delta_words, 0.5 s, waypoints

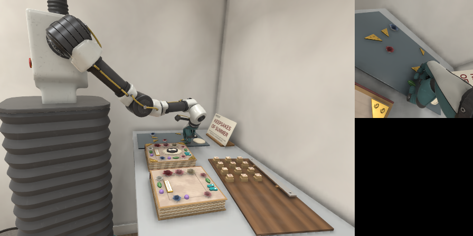R 75 384 1026, 0 100 0, -24 0 97, 11, tips 18 28 106, 18 66 108, 6 43 74, -10 40 66, -22 39 60. Base. Camera 398, 1 23 97, 100 -5 0

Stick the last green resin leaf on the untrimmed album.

R down 7 away 1 tipaway 0 close 1t500503500i500498500m500500500r500500500l500500500 B500500500
